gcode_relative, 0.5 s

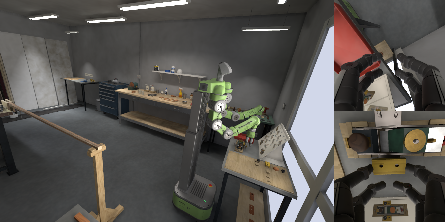R 401 106 56, 0 0 -100, 0 100 0, 54, tips 18 -35 146, 18 35 146, -18 14 142, -18 -15 142. L 441 475 97, 0 0 -100, 54 84 0, 26, tips 18 21 146, 18 -21 147, -18 -21 147, -18 21 147. Base. Camera 278 -1432 766, -44 84 -32, 87 49 8

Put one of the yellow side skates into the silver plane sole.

T1 G91 G1 X2.5 Y0.0 Z-12.8 A-0.6 B-0.4 C-0.5 S40.7
T1 M100 (thumb) 0.0 -8.7 2.4
T1 M100 (index) -1.0 13.1 3.6
T1 M100 (middle) 0.0 12.9 2.9
T1 M100 (ring) 0.0 -12.9 2.9
T2 G91 G1 X0.0 Y0.0 Z0.0 A0.0 B0.0 C0.0 S25.5
